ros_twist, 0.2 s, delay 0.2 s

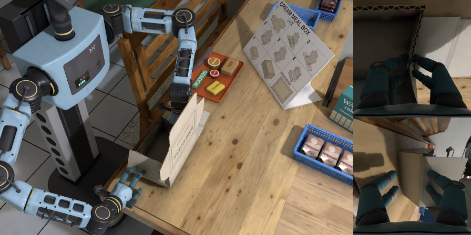R 433 -200 63, -4 92 -39, -1 39 92, 60, tips 19 -38 131, 19 38 131, -19 38 131, -19 -38 131. L 452 77 36, 1 1 -100, -2 100 1, 0, tips 18 1 127, 19 -12 127, -19 -8 126, -19 6 125. Base. Camera 850 -695 1139, -31 57 -76, 88 48 1

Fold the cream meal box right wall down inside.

right_twist: {linear: {x: -0.001, y: 0.079, z: 0.050}, angular: {x: 0.00, y: 0.00, z: 0.00}}
right_gripper: {position: 0.060}
right_thumb: {thumb_x: 0.000, thumb_y: 0.000, thumb_z: 0.000}
right_index: {index_x: 0.000, index_y: 0.000, index_z: 0.000}
right_middle: {middle_x: 0.000, middle_y: 0.000, middle_z: 0.000}
right_ring: {ring_x: 0.000, ring_y: 0.000, ring_z: 0.000}
left_twist: {linear: {x: 0.000, y: 0.000, z: 0.000}, angular: {x: 0.00, y: 0.00, z: 0.00}}
left_gripper: {position: 0.000}
left_thumb: {thumb_x: 0.000, thumb_y: 0.000, thumb_z: 0.000}
left_index: {index_x: 0.000, index_y: 0.000, index_z: 0.000}
left_middle: {middle_x: 0.000, middle_y: 0.000, middle_z: 0.000}
left_ring: {ring_x: 0.000, ring_y: 0.000, ring_z: 0.000}
cmd_vel: {linear: {x: 0.000, y: 0.000}, angular: {z: 0.00}}
